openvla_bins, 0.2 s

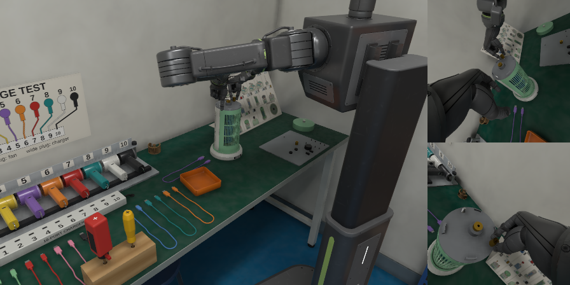R 89 -199 1465, -4 88 47, -84 -29 47, 0, tips 4 29 105, 20 45 106, 6 36 63, -8 35 56, -18 34 50. L 32 -145 1285, -1 87 48, -1 48 -87, 23, tips 13 -15 104, 13 -64 105, 6 -37 62, -8 -33 55, -18 -33 50. Base. Camera 1582, 2 -88 -48

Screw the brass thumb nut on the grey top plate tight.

128 128 128 128 128 128 0 130 128 128 127 128 128 128 129 129 128 128 128 128 128 128 128 128 128 128 128 128 74 128 128 128 128 128 128 128 128 128 128 128 128 128 128 128 128 128 128
